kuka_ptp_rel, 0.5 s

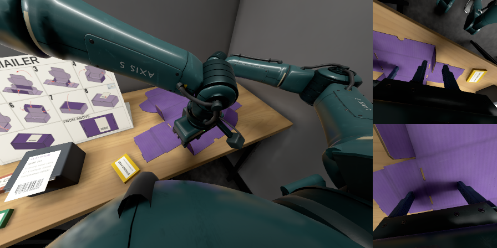R joints 85 47 -86 92 86 -90 25, 502 -247 15, 1 0 -100, -34 94 0, 108. L joints 122 -9 -103 105 -74 75 -52, 308 -97 92, 24 8 -97, -34 94 -1, 38. Torso joints 319. Base. Head -16 48. Camera 103 -22 396, 65 -19 -74, -28 -96 0

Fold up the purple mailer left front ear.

R: GRIP(109.3)
L: PTP_REL {A1 -2.74, A2 -1.18, A3 -3.36, A4 -1.00, A5 -3.13, A6 -2.38, A7 0.30}
L: GRIP(24.0)
